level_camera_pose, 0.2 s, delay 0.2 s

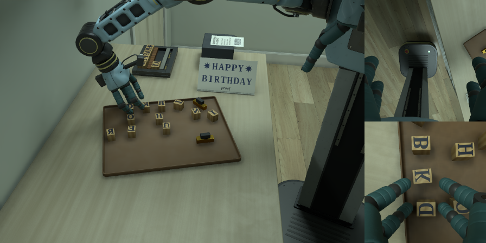R -132 592 847, 42 91 4, 10 0 -99, 34, tips 19 -25 131, 19 25 131, -19 25 131, -19 -25 131. L 285 303 534, 0 100 0, -88 0 47, 112, tips 19 66 131, 19 -66 131, -19 -66 131, -19 66 131. Base. Camera 629, 0 61 79, 100 -1 0
R467648462542591504510500401034t500500500i500500500m500500500r500500500 L571576384500600500412500547112t500500500i500500500m500500500r500500500 B500500500

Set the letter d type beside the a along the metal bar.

R467648462542591504510500401022t500506500i500494499m500495500r500506499
